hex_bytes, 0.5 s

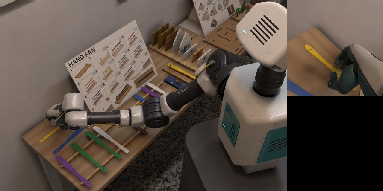R -363 1073 862, -2 100 1, -86 -2 51, 11, tips 17 28 107, 17 65 108, 6 43 74, -10 40 66, -21 39 59. Base. Camera 1866, 0 72 70, 100 0 0

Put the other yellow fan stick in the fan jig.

81D81B8518027F29C6E1A800800800800800800800800800800800800800800800800800800
